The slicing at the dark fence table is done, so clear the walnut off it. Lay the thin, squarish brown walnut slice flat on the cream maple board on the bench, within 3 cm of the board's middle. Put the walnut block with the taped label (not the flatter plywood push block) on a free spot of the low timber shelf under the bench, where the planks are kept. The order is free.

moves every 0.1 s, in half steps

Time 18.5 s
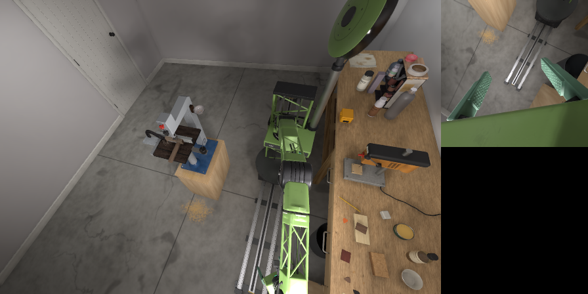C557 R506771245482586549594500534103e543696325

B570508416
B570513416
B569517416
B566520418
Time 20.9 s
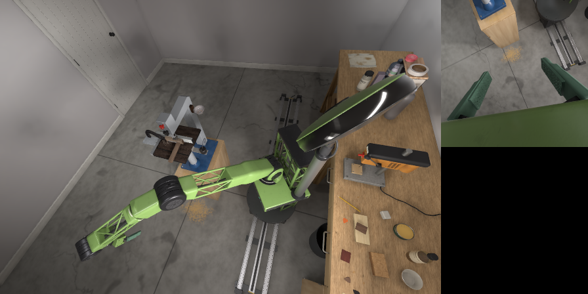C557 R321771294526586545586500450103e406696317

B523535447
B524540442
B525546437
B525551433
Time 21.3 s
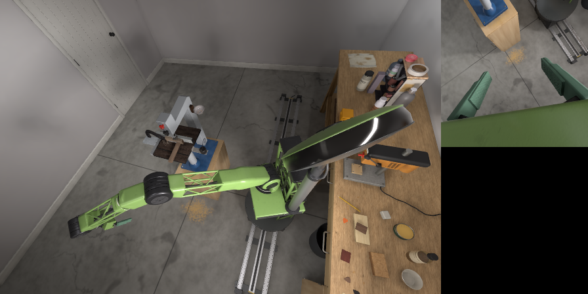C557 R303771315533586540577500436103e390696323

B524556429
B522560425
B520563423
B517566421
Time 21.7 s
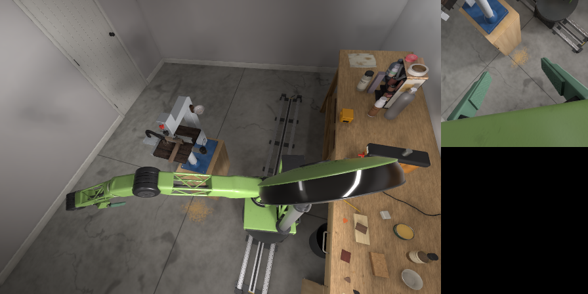C557 R288771344541586531560500420103e376696332

B513569420
B509570420
B504569421
B500567422
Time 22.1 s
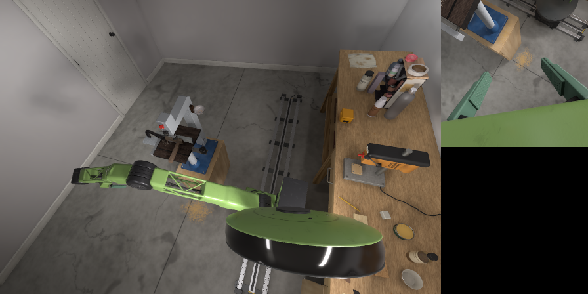C557 R286771373548586521540500408103e368696341

B497564424
B493561427
B490557430
B489552434
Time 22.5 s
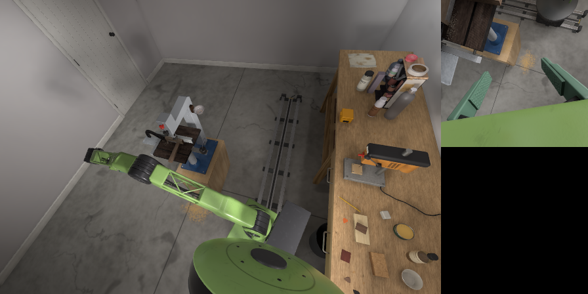C557 R297771399551586510519500402103e370696350

B487547439
B486541445
B486535451
B487529457
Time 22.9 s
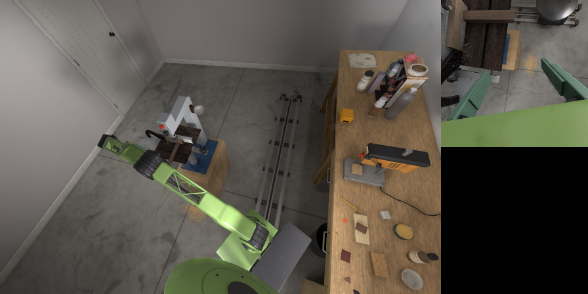C557 R312771416552586501502500400103e376696355

B489524463
B491519471
B493514478
B495509486
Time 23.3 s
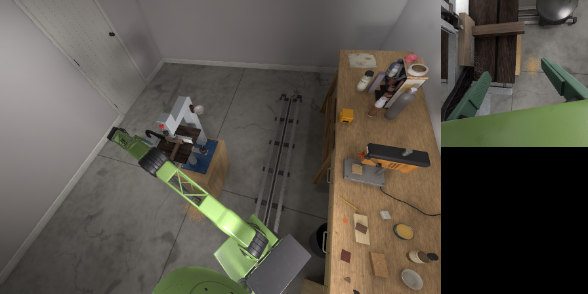C557 R323771424552586497493500400103e382696358

B497504493
hold
hold
hold
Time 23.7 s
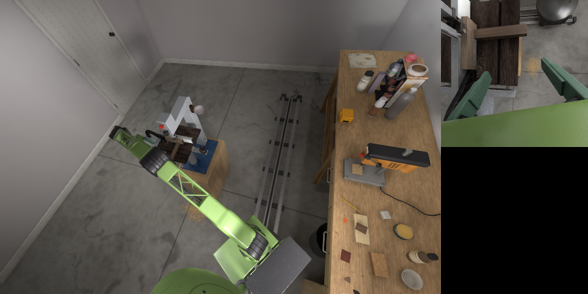C557 R325771426552586496492500400103e383696359

hold
R504504517500502500500
R509508533500506500500
R514514554501508502500
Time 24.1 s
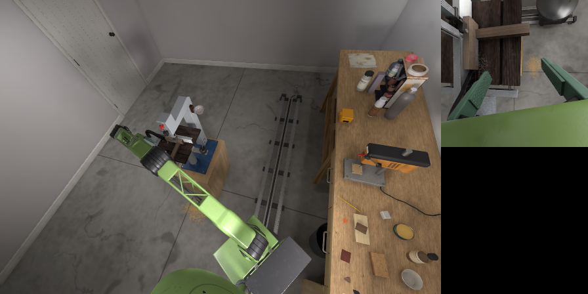C557 R326772429551586495490500401103e383698361

R515516563500510503500
R516516567500510503500
R514518561500508500500
R512512545500506500500
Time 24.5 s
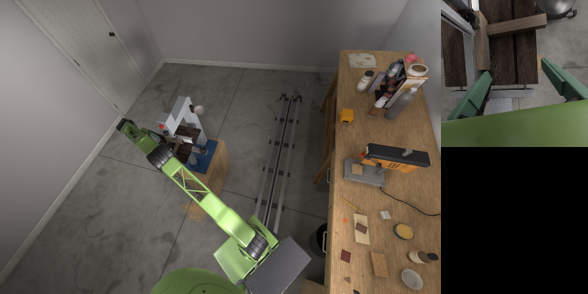C557 R329775442550586491483500401103e384708371

R509508530501504502500
R504502517
R502500506500502500500
hold
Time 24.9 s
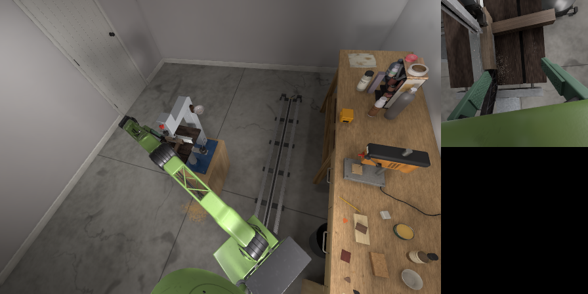C557 R330776446549587490481500402103e384712374

hold
R507516507499502496500
R513534515499506491500
R516544518499506491500
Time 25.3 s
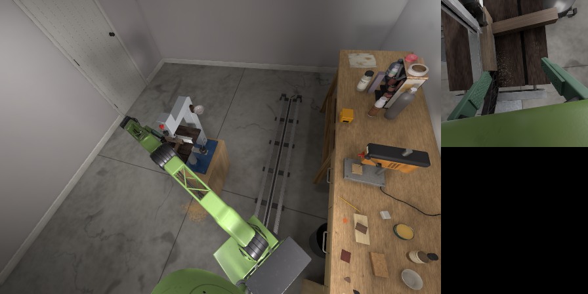C557 R332780448551585488478500402103e383716377

R516536513499506491500
R517522500
R513514491
R512496479
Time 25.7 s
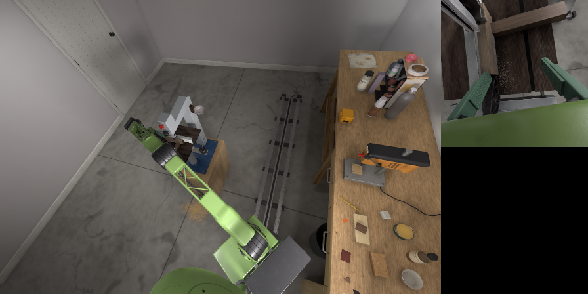C557 R335785449555583486476500403103e384717378

R507500478
R505502477
R507500475
R507500475
